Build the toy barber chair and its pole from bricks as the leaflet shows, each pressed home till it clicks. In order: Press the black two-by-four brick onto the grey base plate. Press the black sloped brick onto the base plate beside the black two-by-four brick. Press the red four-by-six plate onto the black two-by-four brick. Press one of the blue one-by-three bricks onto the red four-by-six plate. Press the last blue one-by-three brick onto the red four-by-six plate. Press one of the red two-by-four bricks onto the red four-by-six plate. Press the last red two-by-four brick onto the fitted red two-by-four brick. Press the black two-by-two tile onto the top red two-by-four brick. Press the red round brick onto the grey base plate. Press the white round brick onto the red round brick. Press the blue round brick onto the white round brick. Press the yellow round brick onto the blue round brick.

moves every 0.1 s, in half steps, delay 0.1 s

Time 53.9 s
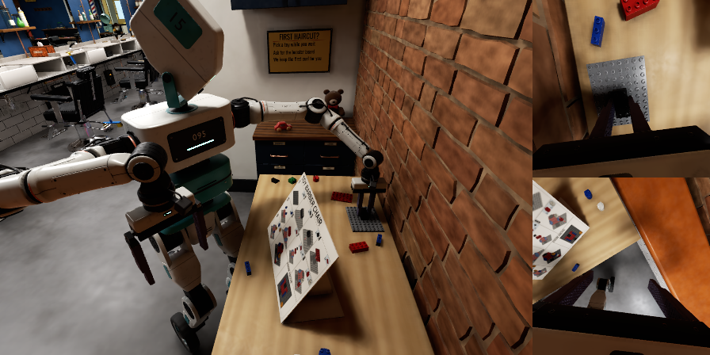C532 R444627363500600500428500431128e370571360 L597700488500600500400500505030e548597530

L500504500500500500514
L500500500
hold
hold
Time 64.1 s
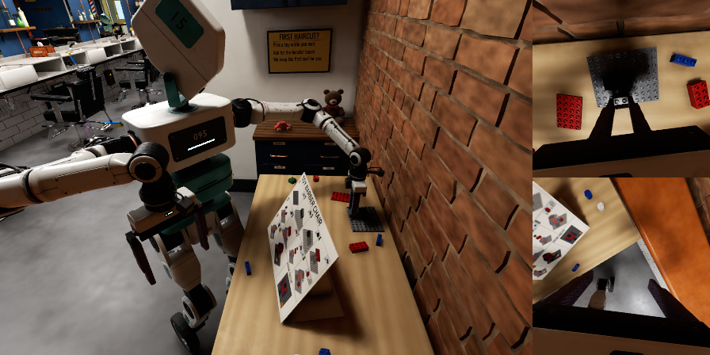C532 R445627363500600500428500431128e370570360 L585698488500600500495500400030e543601544

L500510500
L498504500
L496502503
L501502504
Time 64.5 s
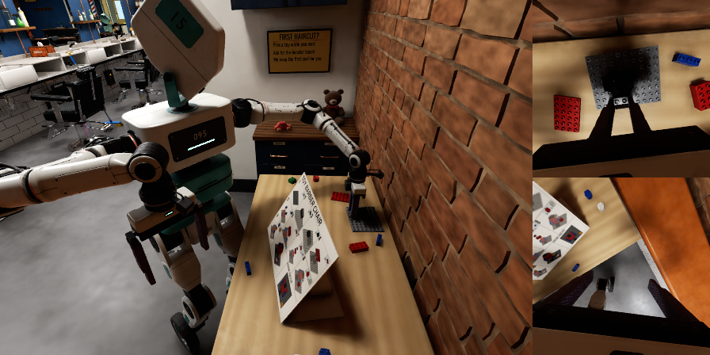C532 R445627363500600500428500431128e370570360 L585699489501600500495500400030e544602543

L507502503
L504502497
L497502492
L497508494
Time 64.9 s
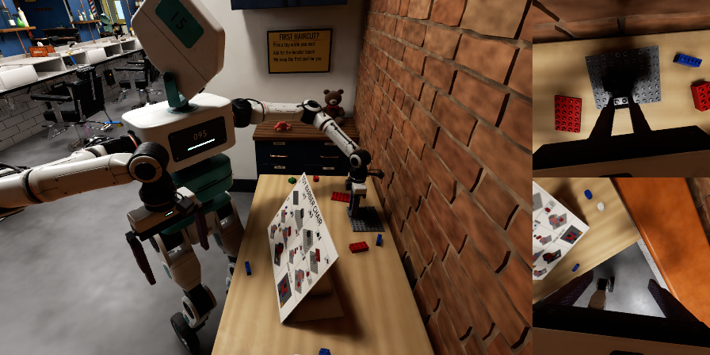C532 R445627363500600500428500431128e370570360 L586699489500600500495500400030e544602543

L498514500
L500518502
L500522502500502502500
hold
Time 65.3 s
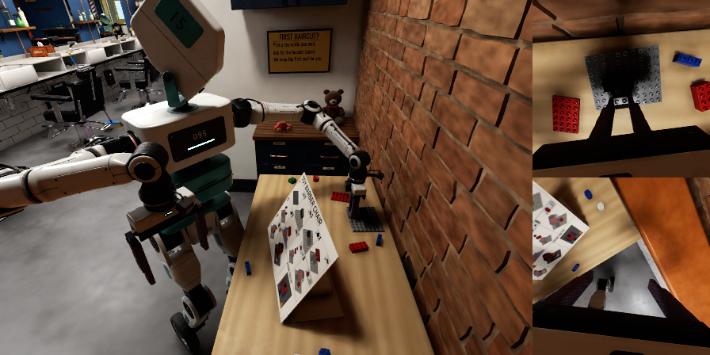C532 R444627363500600500428500431128e370570360 L586700488500600500495500400030e544603543

hold
hold
L500510502
L500502500500500500514
hold
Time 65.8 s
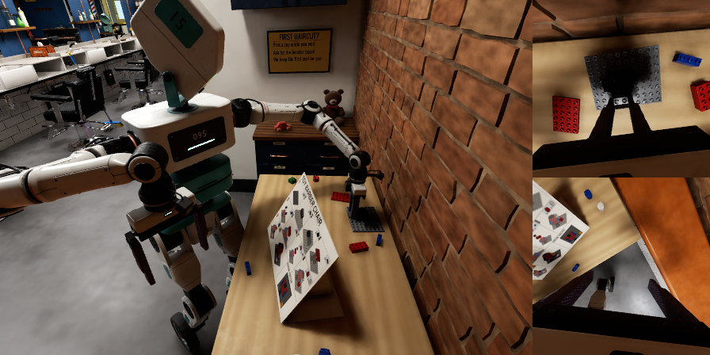C532 R444627363500600500428500431128e370571360 L586700488500600500495500400030e544603543

L500500500
hold
hold
hold
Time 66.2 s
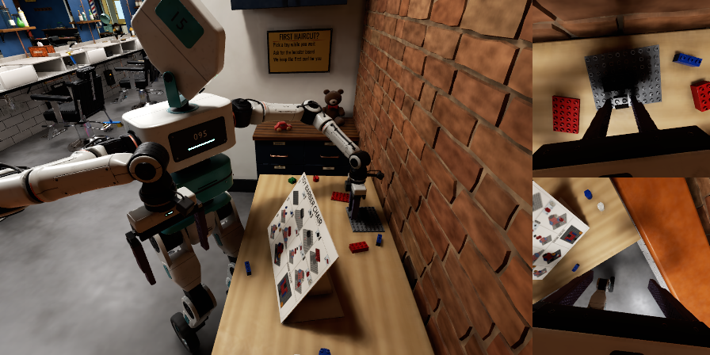C532 R445627363500600500428500431128e370571360 L586700488500600500495500400044e544603543

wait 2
L498482502
L499464508500498500540
L499462520500486500540
L497470529500474502540
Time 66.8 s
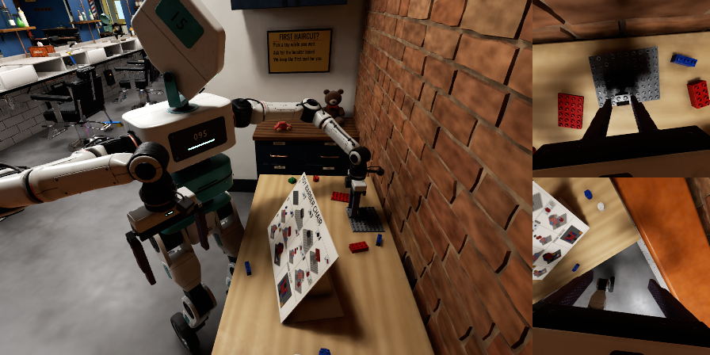C532 R445627363500600500428500431128e370570360 L586695490501600500497500400044e543601545

L497482533500468502540
L497488533500464500540
L497492533500462500540
L498494535500464500539
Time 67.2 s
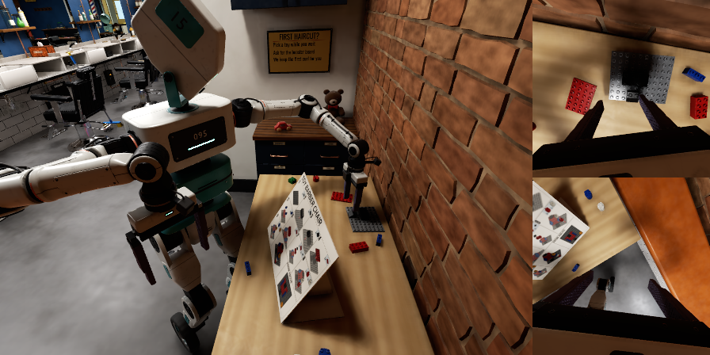C532 R445627363500600500428500431128e370570360 L585691497500600500522500402093e541599551

L498494535500464500500
L497494533500462500500
L499496533500462500500
L500496535500464500500
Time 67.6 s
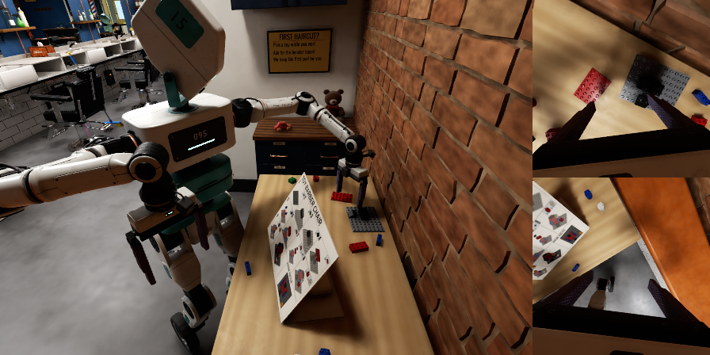C532 R445627363500600500428500431128e370570360 L584690505500600500552500415122e537596558

L498496535500464500500
L498496535500464500500
L497498533500464502500
L497500533500464502500
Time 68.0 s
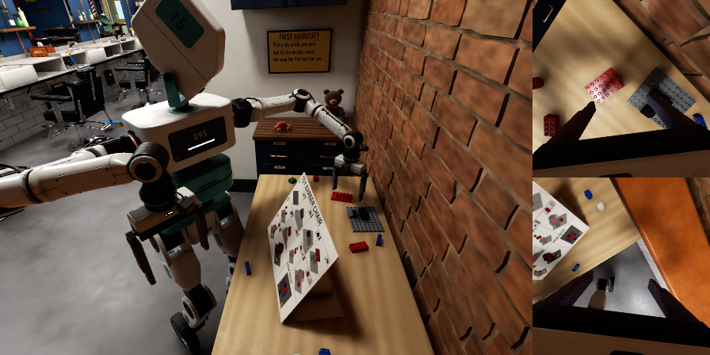C532 R445627363500600500428500431128e370570360 L584689513500600500573500432122e534595562

L498500535500462500500
L498500535500462500500
L498504535500464500500
L497512533500466500500
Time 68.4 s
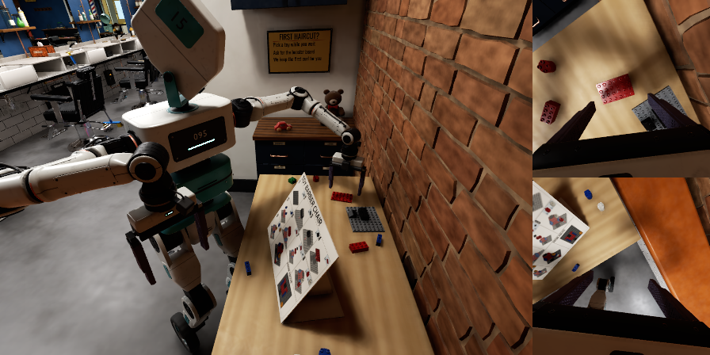C532 R445627363500600500428500431128e370570360 L583689519500600500588500453122e532593565

L498524525500478500500
L499534516500490500500
L499528508
L500514502
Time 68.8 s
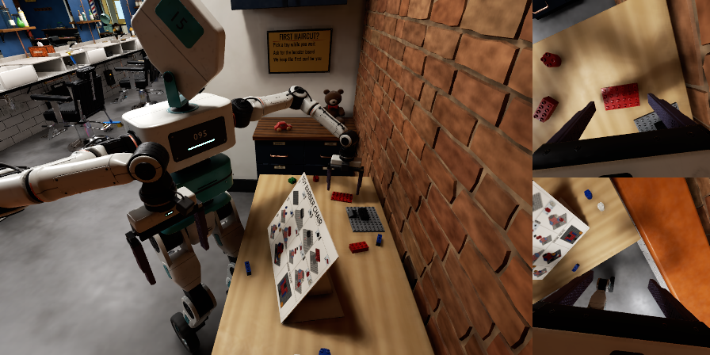C532 R445627363500600500428500431128e370570360 L583695524500600500594500466122e531593567

L500506500
hold
hold
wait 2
L500516500
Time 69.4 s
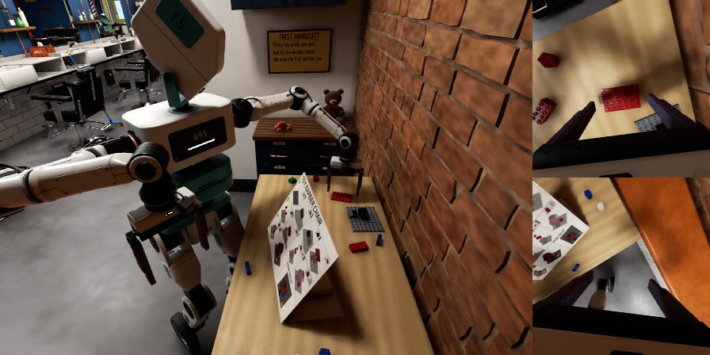C532 R445627363500600500428500431128e370570360 L583696524500600500594500466122e531593566

L500530500
L500534500500498500500
L500528500
L500516500
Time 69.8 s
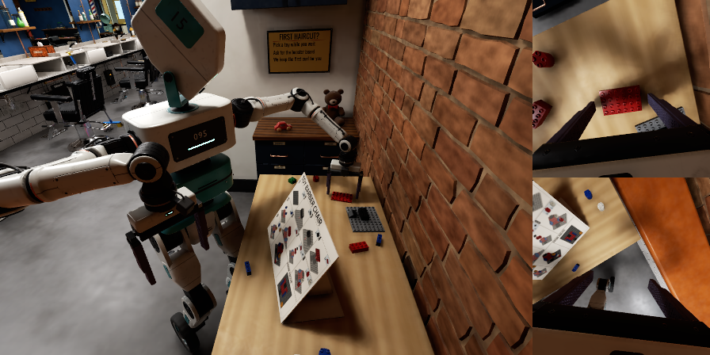C532 R445627363500600500428500431128e370570360 L583701524500600500594500466122e533595564

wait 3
L500500500500500500460
L500500500500500500460
L500500500500500500460
hold
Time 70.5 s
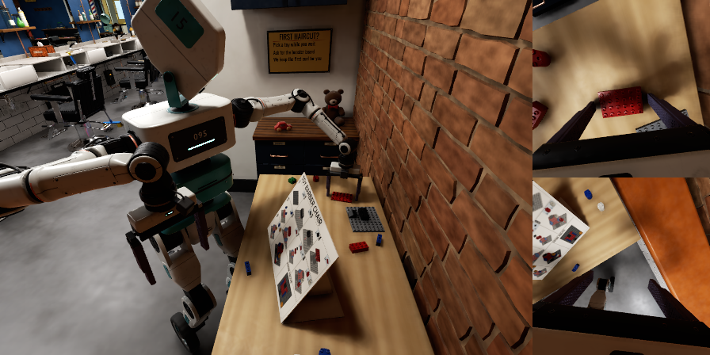C532 R445627363500600500428500431128e370570360 L583703524500600500594500467122e533596564

hold
L500500500500500500460
L500500500500500500490
L500500500500500500490
L500500500500500500490
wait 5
L501480496
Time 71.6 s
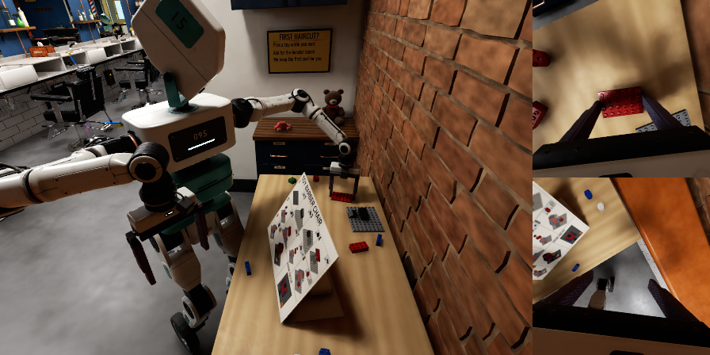C532 R445627363500600500428500431128e370570360 L583703524500600500594500467095e533596564

L504462489500504500500
L509458480500514500500
L512466474500526500500
L513476467500534500500
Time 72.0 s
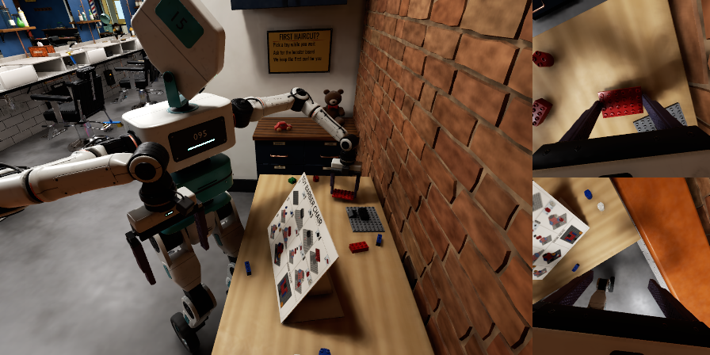C532 R444627363500600500428500431128e370570360 L584697522500600500593500462095e533595565

L513482467500536500500
L513486467500536500500
L515486467500536500500
L514488465500538500500
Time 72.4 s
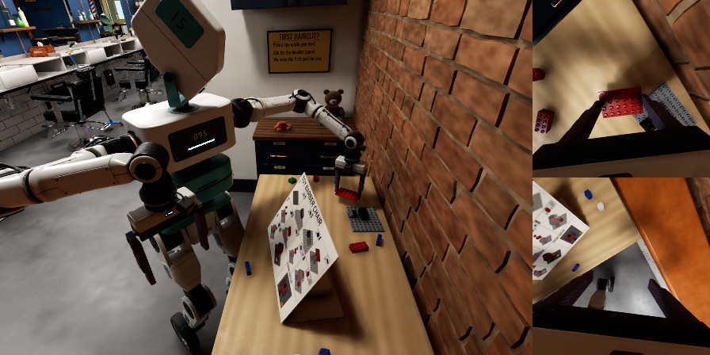C532 R445627363500600500428500431128e370570360 L587692514500600500577500436095e536596560

L513490467500538500500
L513490467500536500500
L512488465500536498500
L512488465500536498500
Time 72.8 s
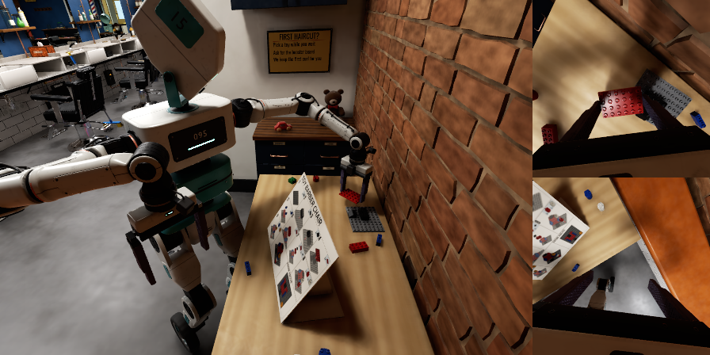C532 R445627363500600500428500431128e370570360 L590690508499600500559500419095e538598556

L512488465500538500500
L512490465500538500500
L512492465500536500500
L514494463500536500500e516500465
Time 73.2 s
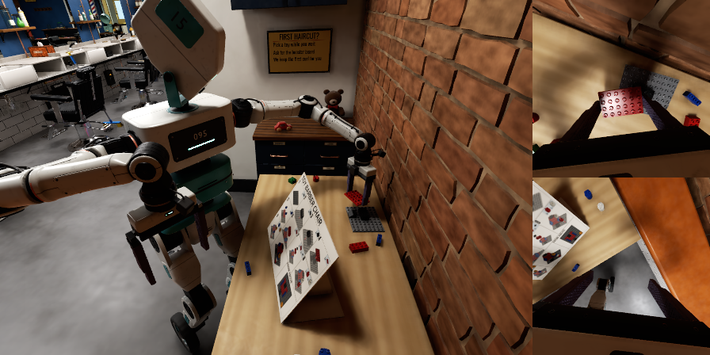C532 R445627363500600500428500431128e370570360 L592687500500600500533500406095e541599551

L514496463500536500500
L516500463500536498500
L515508467500534498500
L512520474500522500500
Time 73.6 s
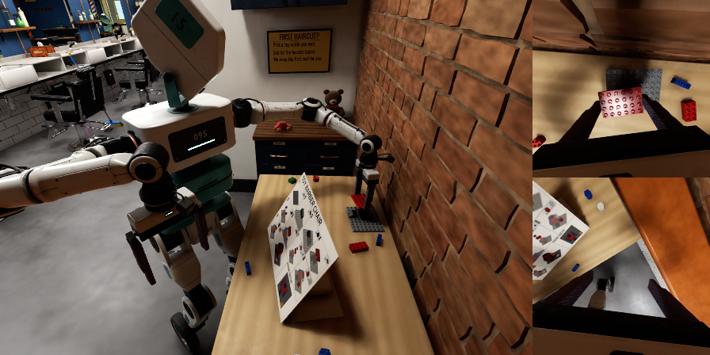C532 R445627363500600500428500431128e370571360 L596687492500600500506500400095e544600543

L507532483500510500500
L505526491
L502514498
L500506500
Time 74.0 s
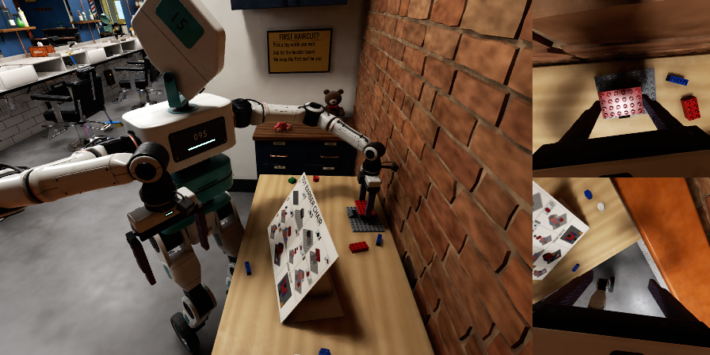C532 R445627363500600500428500431128e370571360 L598692488500600500495500400095e545603537

hold
hold
hold
hold
L500512500
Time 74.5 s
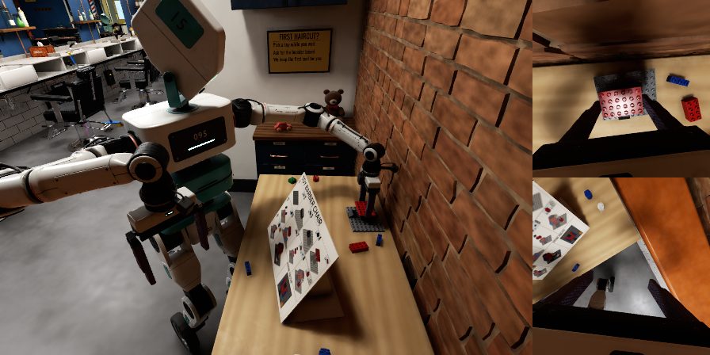C532 R445627363500600500428500431128e370571360 L598693488500600500495500400095e545603537

L500522500
L500518498
L500508498
L498504500
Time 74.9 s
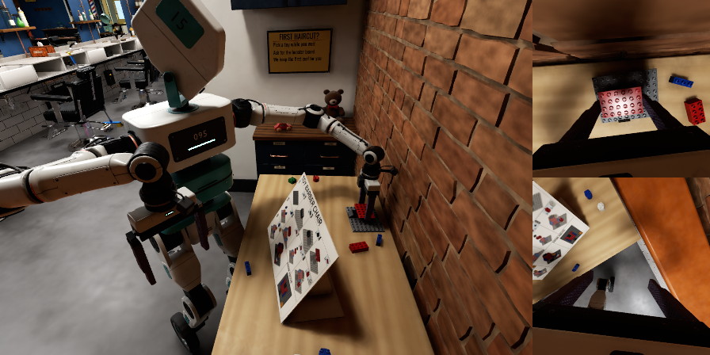C532 R445627363500600500428500431128e370571360 L598696488500600500495500400095e545605536

L496502503
L501502504
L505500503
L504500497
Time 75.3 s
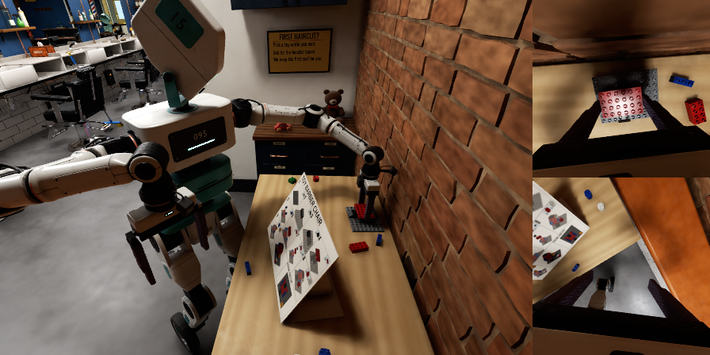C532 R444627363500600500428500431128e370571360 L598696488500600500495500400095e545605537

L499502492
L497510494
L498518500
L498524502
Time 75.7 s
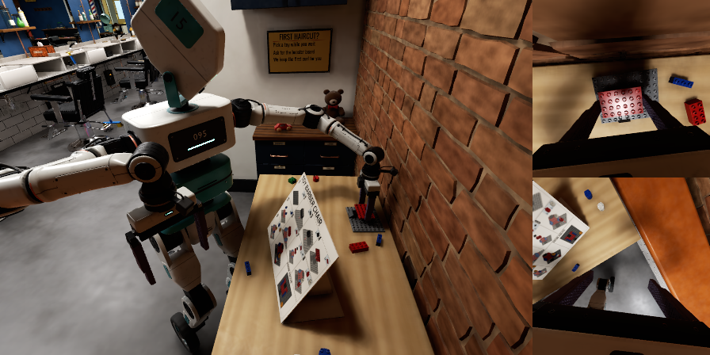C532 R444627363500600500428500431128e370571360 L598696487500600500495500400095e545605536

L498530502
L498530502
hold
hold
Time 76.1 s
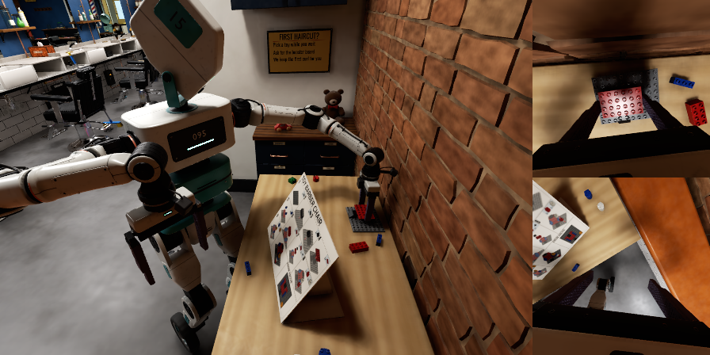C532 R444627363500600500428500431128e370571360 L598697487500600500495500400095e545606535

L500514502
L500502500500500502513
L500500500
hold
hold
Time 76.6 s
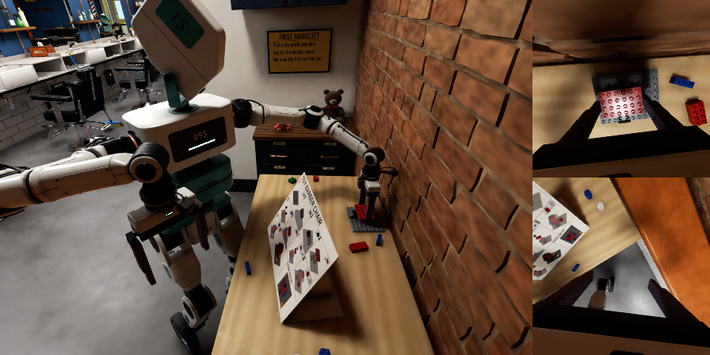C532 R445627363500600500428500431128e370571360 L598697487500600500495500400095e545606536

hold
hold
hold
hold
L493482497
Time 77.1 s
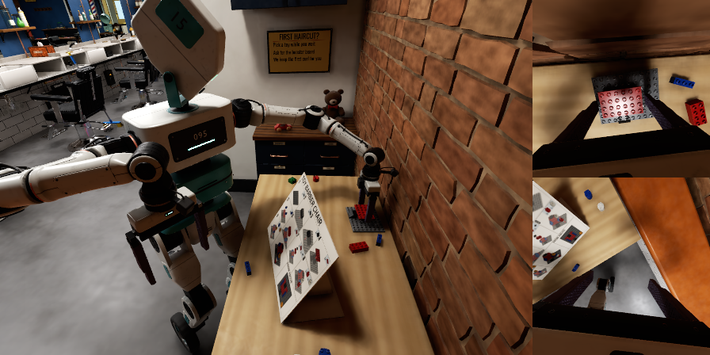C532 R445627363500600500428500431128e370571360 L598697487500600500495500400108e545606535

L486460492500502500460
L473438486500504500460
L460426480500506500460
L451418474500510500460
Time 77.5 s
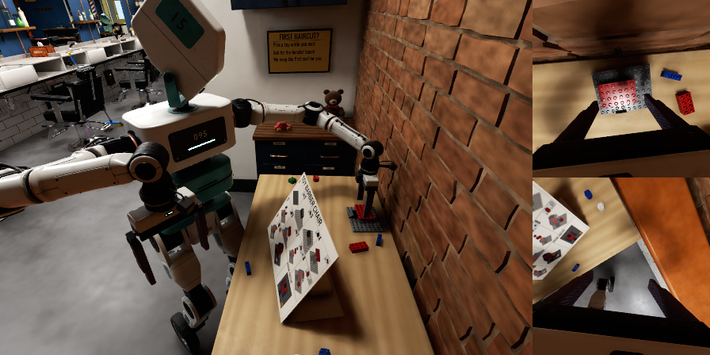C532 R445627363500600500428500431128e370571360 L592685484500600500493500400084e545601541

L447416473500516500460e499468516
L444416471500520500474
L442418471500522502500
L440420470500522502500
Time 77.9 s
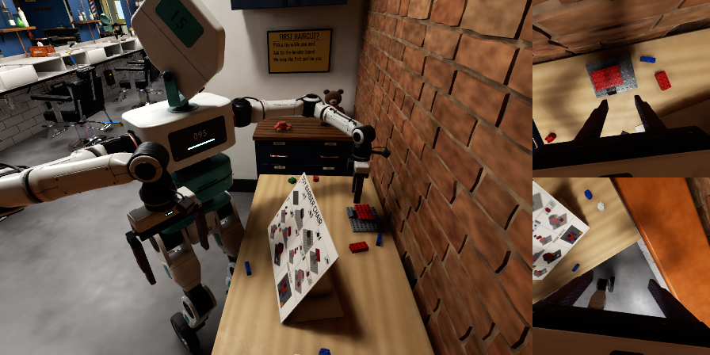C532 R445627363500600500428500431128e370570360 L582668479501600500481500402051e544596544

L440420468500522502500
L438422468500524502500
L438424468500524502500
L434426469500522502500
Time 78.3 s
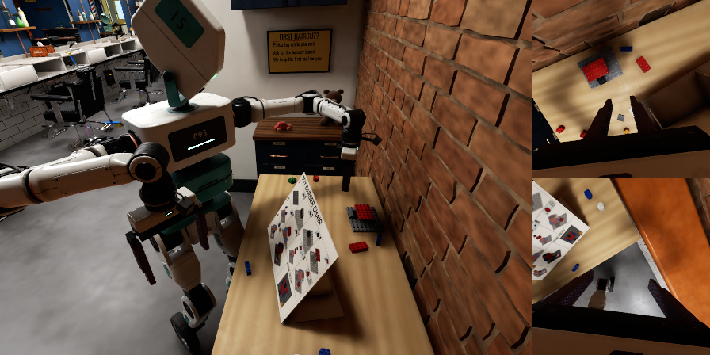C532 R445627363500600500428500431128e370570360 L568651472501600499464500407041e544592544

L432428467500522502500
L427434466502522502500e509476468
L423438466502522502500
L417450467500522502500
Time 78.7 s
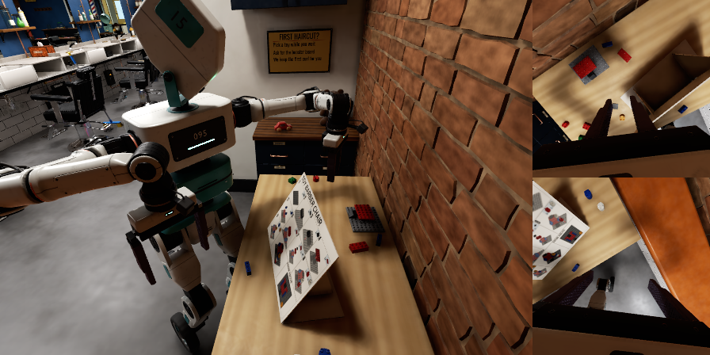C532 R445627363500600500428500431128e370570360 L553635465501600500449500414041e546588538

L411462466500522502500
L405476465500522502500e506480454
L402488462500524502500e504468453
L404504461500524502500e503474447
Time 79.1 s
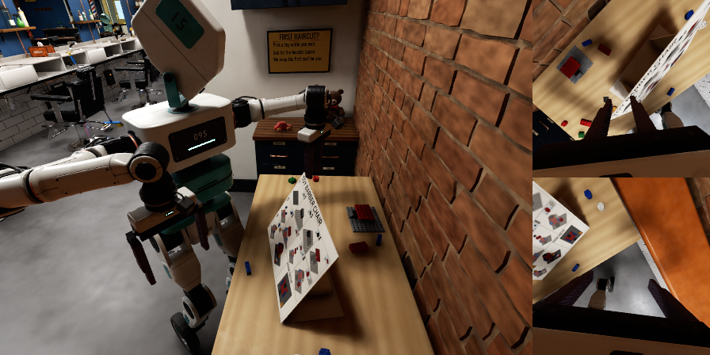C532 R445627363500600500428500431128e370571360 L533628457500600500435500424041e548584528

L406518461498522500500
L412538460498522502500
L422554460500522502500
L431566461500522502500
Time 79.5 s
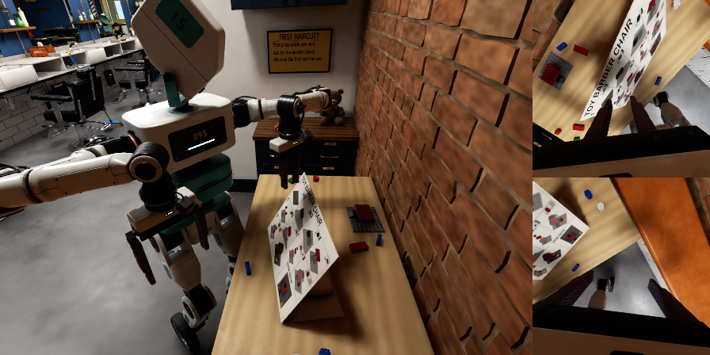C532 R445627363500600500428500431128e370570360 L513633448500600500423500437041e548581515

L434572460498522502500
L441578461498522502500
L443580461498522500500
L445580463498522500500
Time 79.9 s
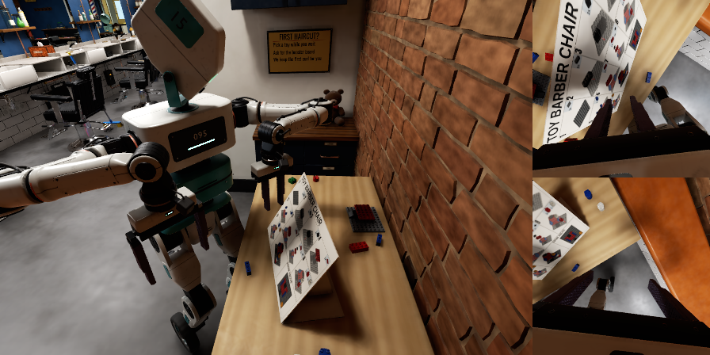C532 R445627363500600500428500431128e370570360 L499650440500600501413500451041e547587499

L447582462500522500500e480538441
L449582464500524500500e474548442
L449582464498524500500e471556448
L451584464498520500500
